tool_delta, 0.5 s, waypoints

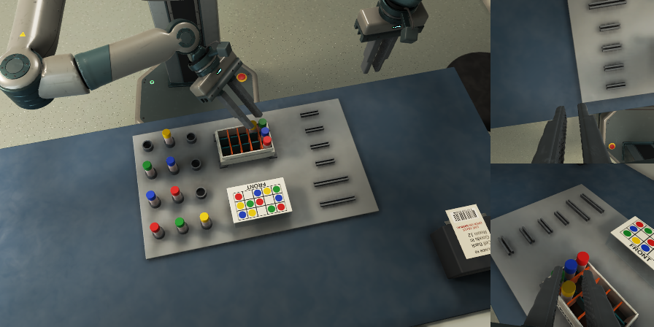R 14 889 536, 60 70 -39, -55 1 -83, 28. L 289 778 611, 0 100 1, -98 0 -20, 17. Base. Camera 1791, 0 91 42, 100 0 0

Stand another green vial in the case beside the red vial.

R526609472 L500500500 B500500500
